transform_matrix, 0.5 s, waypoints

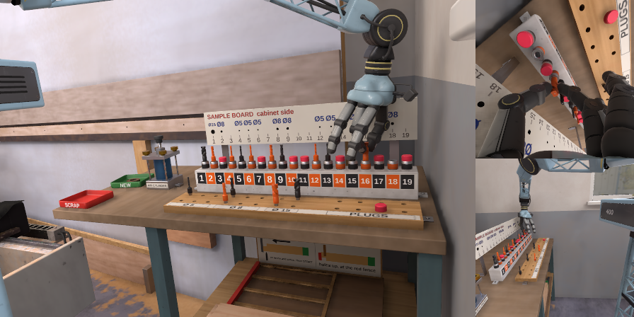R 505 -744 136, 11 14 -98, -67 74 3, 7, tips 0 -17 175, 30 96 176, 0 14 178, -30 94 176. Base. Camera -398 -556 311, 97 16 -20, 14 -98 -10
matrix: -0.737 -0.667 0.106 0.505 -0.653 0.744 0.140 -0.744 -0.172 0.034 -0.984 0.136; gripper: 0.007; thumb: 0.000 -0.017 0.175; index: 0.030 0.096 0.176; middle: 0.000 0.014 0.178; ring: -0.030 0.094 0.176
base: 0.000 0.000 0.000

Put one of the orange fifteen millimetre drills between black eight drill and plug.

matrix: -0.737 -0.667 0.107 0.505 -0.654 0.744 0.138 -0.743 -0.172 0.031 -0.985 0.134; gripper: 0.010; thumb: 0.000 -0.018 0.175
